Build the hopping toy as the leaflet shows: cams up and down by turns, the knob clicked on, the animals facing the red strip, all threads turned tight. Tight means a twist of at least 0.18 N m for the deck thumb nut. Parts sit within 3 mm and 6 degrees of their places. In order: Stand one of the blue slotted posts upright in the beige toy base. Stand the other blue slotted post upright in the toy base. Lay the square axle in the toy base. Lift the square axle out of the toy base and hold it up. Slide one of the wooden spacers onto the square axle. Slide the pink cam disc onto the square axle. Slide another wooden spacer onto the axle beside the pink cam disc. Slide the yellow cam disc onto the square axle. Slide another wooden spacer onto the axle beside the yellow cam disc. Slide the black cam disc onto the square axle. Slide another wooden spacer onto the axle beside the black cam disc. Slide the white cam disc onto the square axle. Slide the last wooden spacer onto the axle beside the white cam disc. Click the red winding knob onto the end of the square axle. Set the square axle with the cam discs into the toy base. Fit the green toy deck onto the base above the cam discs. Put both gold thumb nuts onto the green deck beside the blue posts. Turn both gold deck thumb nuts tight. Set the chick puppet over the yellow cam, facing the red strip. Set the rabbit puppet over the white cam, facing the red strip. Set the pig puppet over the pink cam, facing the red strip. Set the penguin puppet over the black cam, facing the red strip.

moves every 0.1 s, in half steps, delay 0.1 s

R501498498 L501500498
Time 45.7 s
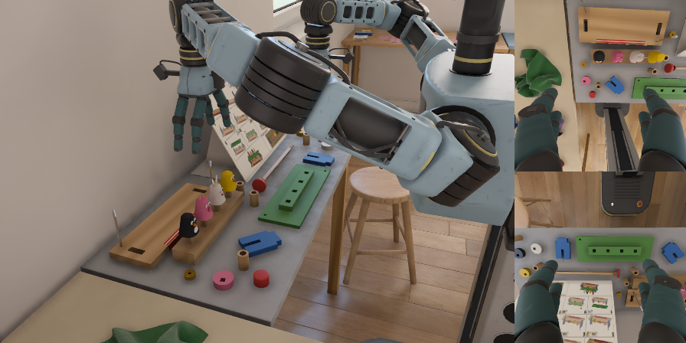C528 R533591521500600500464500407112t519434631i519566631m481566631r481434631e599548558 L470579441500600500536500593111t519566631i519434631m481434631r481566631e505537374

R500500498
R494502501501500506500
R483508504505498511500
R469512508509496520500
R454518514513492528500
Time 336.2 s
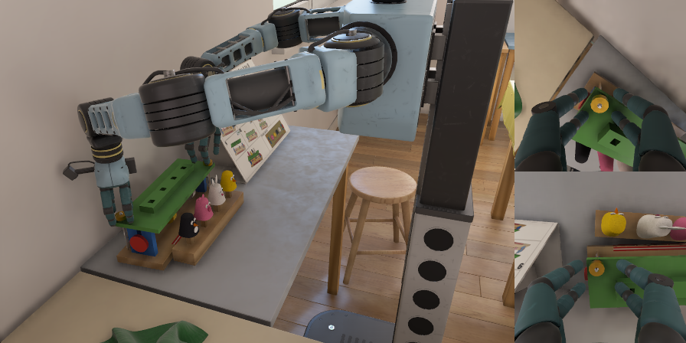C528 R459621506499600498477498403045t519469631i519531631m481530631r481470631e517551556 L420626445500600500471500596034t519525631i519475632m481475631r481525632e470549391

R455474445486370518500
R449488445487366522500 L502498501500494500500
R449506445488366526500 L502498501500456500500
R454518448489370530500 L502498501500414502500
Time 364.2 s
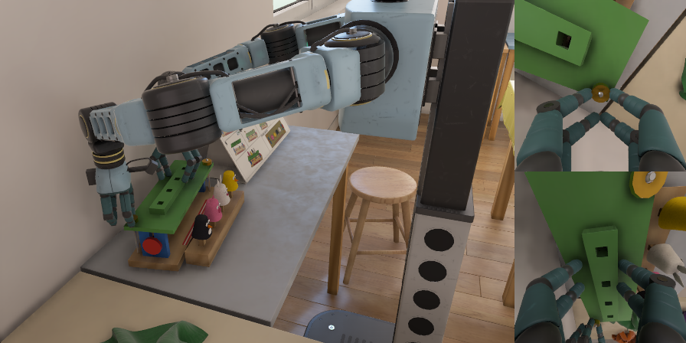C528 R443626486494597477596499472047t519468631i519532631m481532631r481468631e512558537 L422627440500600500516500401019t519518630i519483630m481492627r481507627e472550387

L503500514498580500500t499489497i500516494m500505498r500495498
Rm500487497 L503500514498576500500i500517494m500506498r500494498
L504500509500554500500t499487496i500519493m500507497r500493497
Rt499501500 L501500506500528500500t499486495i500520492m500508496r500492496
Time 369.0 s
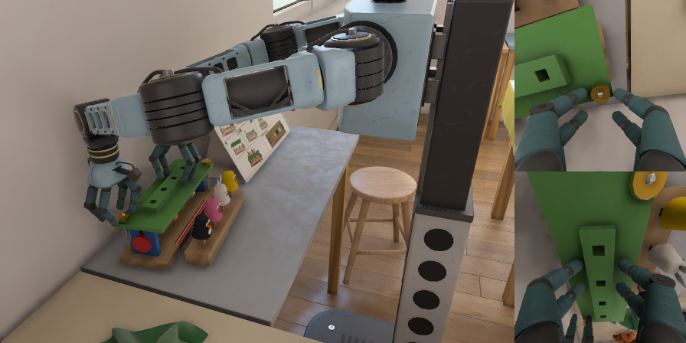C528 R443626486494597477596499472047t518469631i519532631m481531631r481468631e512558537 L417627446500600500454500411035t519526631i519474631m481474631r481526631e469550394

L501500496500470500500i500500501
Rt500499500
hold
hold
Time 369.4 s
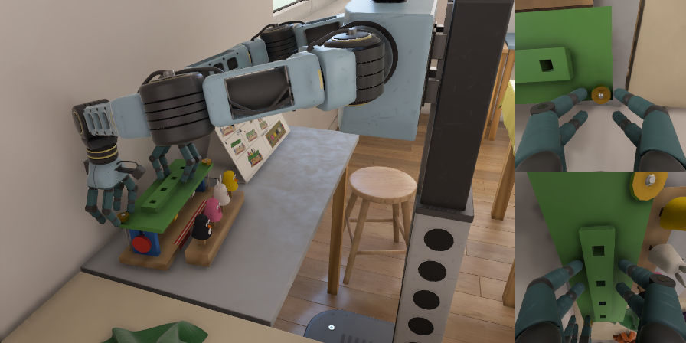C528 R443626486494597477596499472047t518468631i519532631m481531631r481468631e512558537 L417627445500600500469500405035t519526631i519475631m481474631r481526631e469550394

L500500502i500499500
Rt501500500 Lt500488500i500511500m500512500r500489500
hold
L502500500499500502500t500497499i500506499m500505499r500495499
Lt500487494i500521491m500519492r500481492
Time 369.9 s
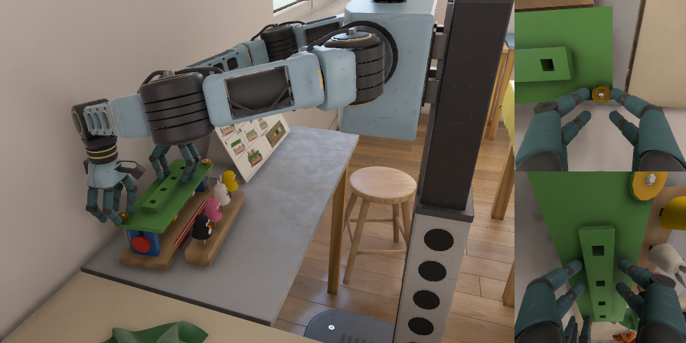C528 R443626486494597477596499472047t519468631i519532631m481531631r481468631e512558537 L417627445500600500469500405023t519520632i519480631m481481631r481519631e469550394

Lt500474485i500538475m500535477r500465477
Lt500467479i500547462m500542465r500458465
L503498503500510500500i500546463m500531473r500468473
L500496506500526500500t499470482i500544465m500533472r500467472
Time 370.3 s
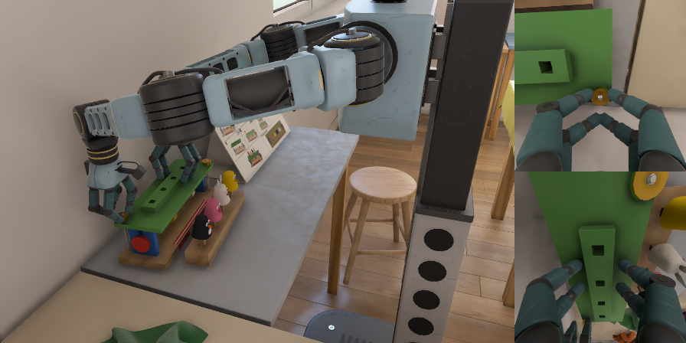C528 R443626486494597477596500472048t519468631i519532631m481531631r481468631e512558537 L417627445500600500469500405011t519514628i519486629m481495625r481505625e470550393

L504498507500538500500t499481490i500529477m500531475r500469476
L506498509500544500500t500485494i500524484m500525482r500475483
L506500509500546500500t500509507i500488507m500490506r500511506
L506500509498548500500t500505504i500498503m500499502r500501502
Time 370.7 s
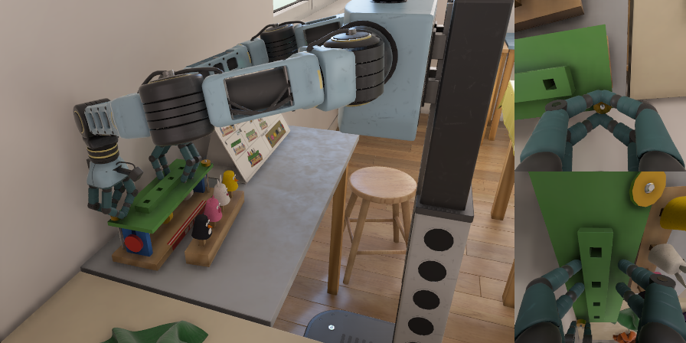C528 R443626486494597477596499472047t519468631i519532631m481531631r481468631e512558537 L417627446500600500452500412000t519506625i519497625m481496625r481504625e469550394

Rt499501500 L506500507498540500500t500508504i500491504m500492504r500508504
L505500503500524500500t500498500i500504499m500505499r500496499
Rt499501501 Lt500492496i500512494m500513494r500487494
Lt499492497i500512495m500513495r500488495
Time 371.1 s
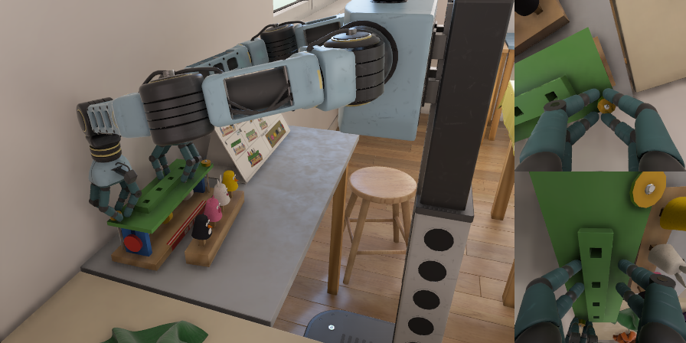C528 R443626486494597477596499472047t518468631i519532631m481531631r481468631e512558537 L418627447500600499433499426003t519511630i519492629m481491629r481509629e469550394

Lt499499500i500499500m500501499r500498499
Lt500503501i500495502m500497501r500503501
Lt500502501
Lr500502501
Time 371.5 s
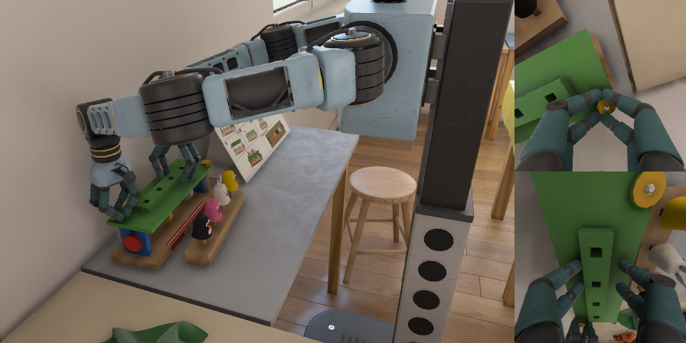C528 R443626486494597477596500472047t518469632i519532631m481531631r481468631e512558537 L418627447500600500432500427000t519509629i519494628m481493629r481507628e469550394

L502496501t500502501i500498501m500498501r500502501
Rt501500499 L502492501i500497501m500498501r500503501
L502486501t500503501i500496501m500496501r500504502
L502480500t500508501i500491501m500491501r500510502
